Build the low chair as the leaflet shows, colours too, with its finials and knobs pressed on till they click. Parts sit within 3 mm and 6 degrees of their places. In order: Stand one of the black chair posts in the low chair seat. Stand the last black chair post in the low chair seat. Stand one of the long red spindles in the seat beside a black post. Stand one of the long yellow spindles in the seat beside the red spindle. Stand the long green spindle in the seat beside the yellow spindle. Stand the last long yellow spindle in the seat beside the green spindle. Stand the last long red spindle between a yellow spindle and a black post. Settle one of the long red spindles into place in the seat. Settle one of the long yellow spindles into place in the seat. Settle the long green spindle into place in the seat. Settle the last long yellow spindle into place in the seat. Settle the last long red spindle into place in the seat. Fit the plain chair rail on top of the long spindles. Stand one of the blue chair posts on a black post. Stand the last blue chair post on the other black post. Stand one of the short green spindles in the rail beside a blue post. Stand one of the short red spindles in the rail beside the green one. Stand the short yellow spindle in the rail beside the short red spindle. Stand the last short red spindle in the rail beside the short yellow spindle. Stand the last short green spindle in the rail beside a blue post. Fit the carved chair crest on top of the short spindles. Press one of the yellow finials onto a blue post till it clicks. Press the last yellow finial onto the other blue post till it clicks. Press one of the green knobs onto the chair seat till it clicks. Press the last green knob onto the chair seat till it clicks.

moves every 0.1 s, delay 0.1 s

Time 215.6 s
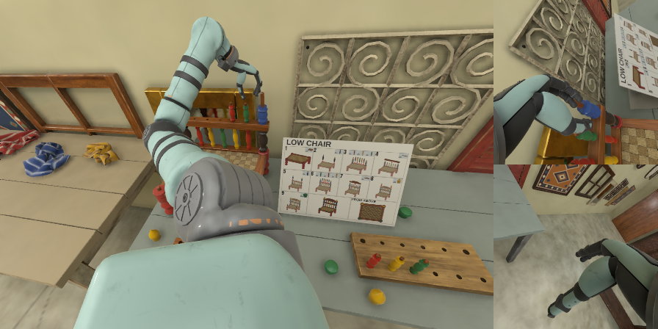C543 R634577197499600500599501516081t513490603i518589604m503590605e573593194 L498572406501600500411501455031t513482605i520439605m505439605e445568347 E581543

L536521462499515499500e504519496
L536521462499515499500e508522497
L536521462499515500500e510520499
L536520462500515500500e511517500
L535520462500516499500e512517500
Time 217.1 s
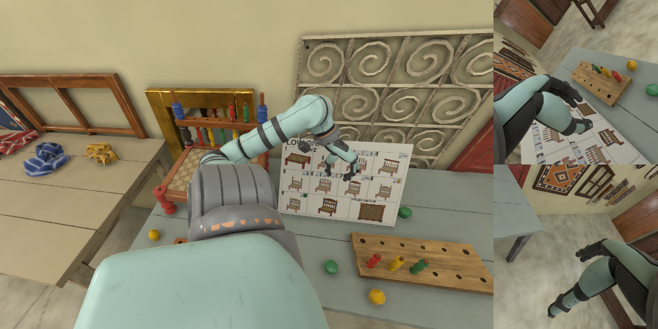C543 R633577197499600500599501516081t513490603i518589604m503590605e573593195 L557608346500600499408500540031t513482605i520439605m505439605e470593348 E581543

L536519462500515499500e540516495
L536519461500514499500e542517492
L537519461500514499500e543517488
L537520461500514499500e543517485
L536520461500513499500e542516481
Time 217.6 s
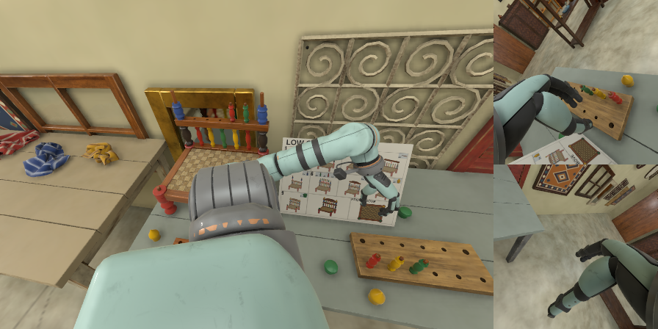C543 R633577197499600500599501516081t513490603i518589604m503590605e572594195 L577620326499600500423500563031t513482605i520439605m505439605e492602346 E581543

L535522462500512499500e540515477
L533525464500511499500e537514475
L526529470500510499500e528514474
L519532478500508499500
L512529486500506499500
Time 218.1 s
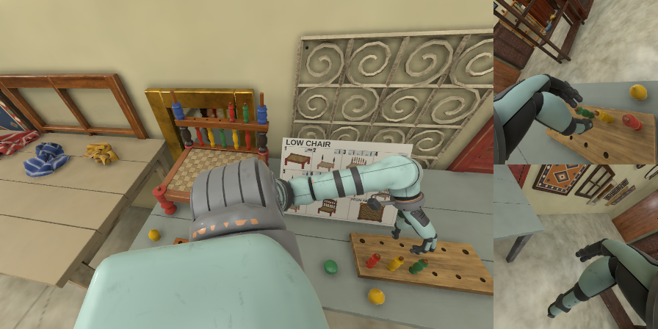C543 R633577197499600500599501516081t513490603i518589604m503590605e572594195 L594635310499600499437500578031t513482605i520439605m505439605e511610334 E581543

L505523492500505499500
L501513496
hold
hold
hold
L499509500501500499500
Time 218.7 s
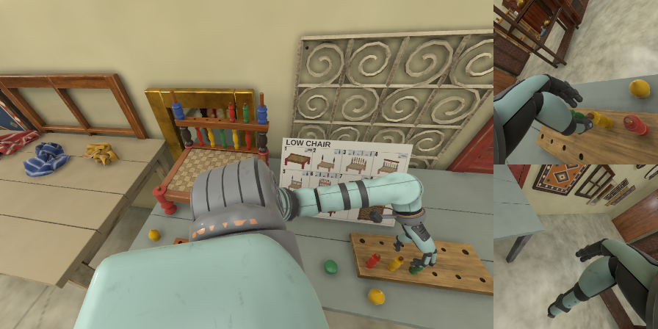C543 R633577197499600500599501516081t513490603i518589604m503590605e572594195 L597644307499600499442500581031t513482605i520439605m505439605e514613329 E581543

L499520501
L499526501
L499528500e499509486
L499523499
L499515499
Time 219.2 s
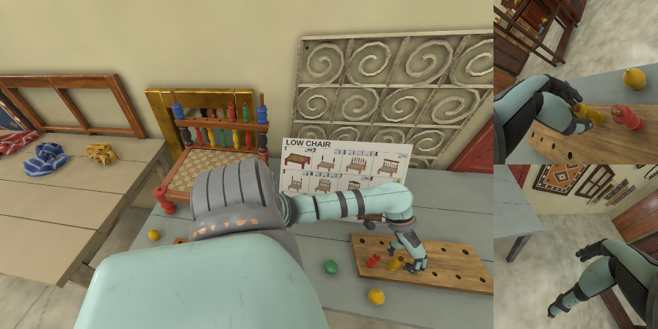C543 R633577197499600500599501516081t513490603i518589604m503590605e572593195 L596655307500600500442500581031t513482605i520439605m505439605e513616324 E581543

L499507499
hold
hold
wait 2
L500498500
hold
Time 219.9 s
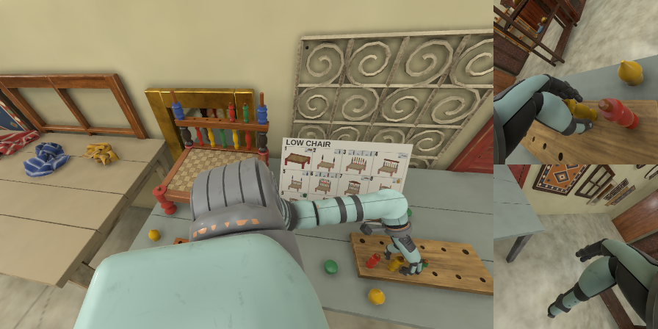C543 R633577197499600500599501516081t513490603i518589604m503590605e572593195 L596660307500600500442500581031t513482605i520439605m505439605e513617322 E581543

L500498500
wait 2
L498499499t500496500i500502500m500503500
Lt500494500i500504500m500505500
Lt500494500
L499498499t500495500i500504500m500505500
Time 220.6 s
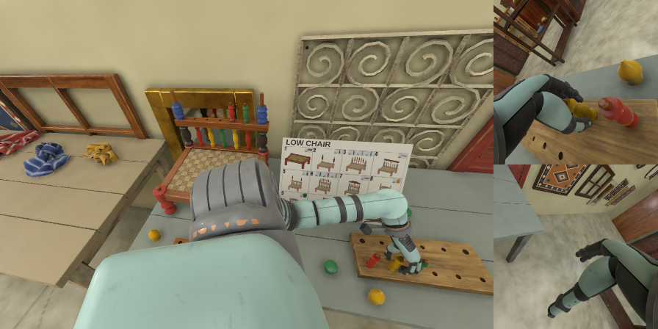C543 R633577197499600500599501516081t513490603i518589604m503590605e572593195 L596660308500600500442500581024t513478605i520441605m505442605e513617323 E581543

Lt500495500i500504500m500505500
L499498499t500495500i500504500m500505500
Lt500495500i500504500m500505500
Lt500500499i500504500m501500500
Lt500496499i500501500m500502499
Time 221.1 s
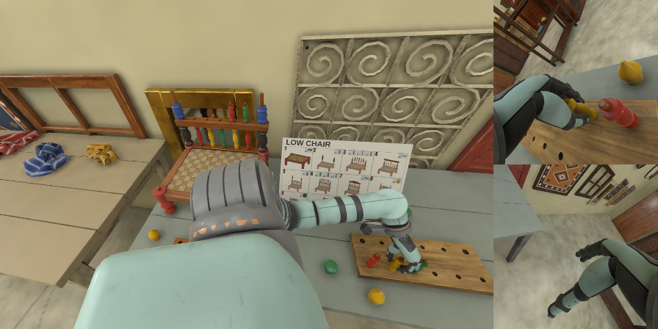C543 R633577197499600500599501516081t513490603i518589604m503590605e572593195 L596660307500600500442500581015t513474605i520446605m505447606e513617323 E581543

L499497499t500490497i500502499m500504498
L499487499501499500500t501485496i499503499m500506498
L498475500501498500500t501489497m500505498
L496464502500496500500i499504499m500506498
L493456505499494500500i499505498
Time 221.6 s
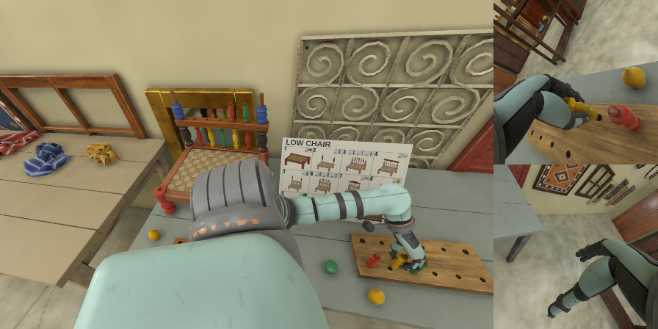C543 R633577197499600500599501516081t513490603i518589604m503590605e572593195 L596652308500600501440499580013t513472605i520446605m506447606e512616325 E581543

L486453512499492500500t501488496i499506498m499507497e489490519
L479454518500490500500t501487496i499506498m499508497e483489522
L473459523500489500500e476487524
L469465528500488500500m500507497e470486524
L465471531500488500500e465485522
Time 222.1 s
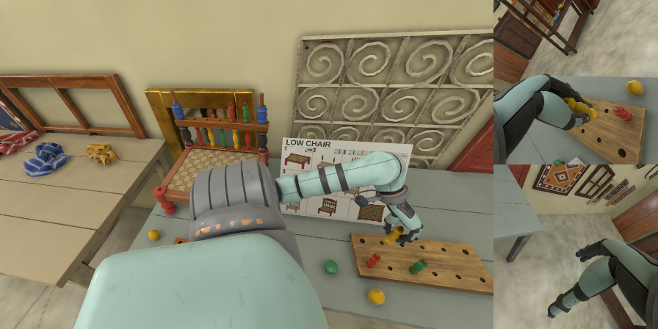C543 R633577197499600500599501516081t513490603i518589604m503590605e572594195 L586629317501600501427500568013t513472605i520446605m505448605e503610336 E581543

L463476532499488500500e461486518
L463478534499487500500e460486513
L462479535500486501500e459485510
L461479535500485501500e459485506
L461480535500485501500e460485503
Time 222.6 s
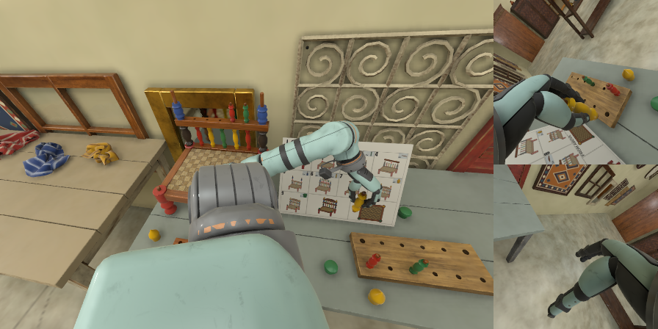C543 R633577197499600500599501516081t513490603i518589604m503590605e572593195 L566617335501600500412501547013t513472605i520446605m505448605e482602344 E581543

L462480535500485501500e462485501
L464481532500485500500e466487498
L477488520501491500500
L492495506501497501500
hold
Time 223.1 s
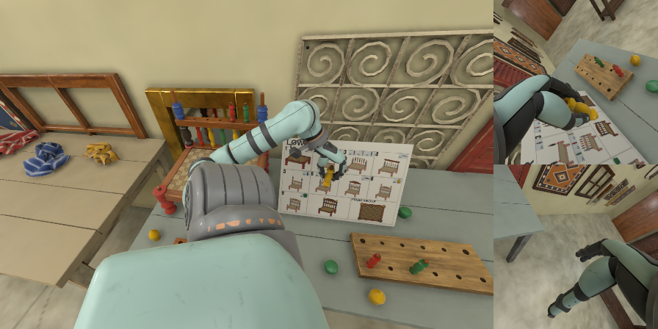C543 R634577197499600500599501516081t513490603i518589604m503590605e573593195 L550609350501600501404501527013t513472605i520446605m505448605e464596344 E581543

hold
L483491515500493500500
L466483530500486500500
L460480534500484500500e473490492
L460480534500484500500
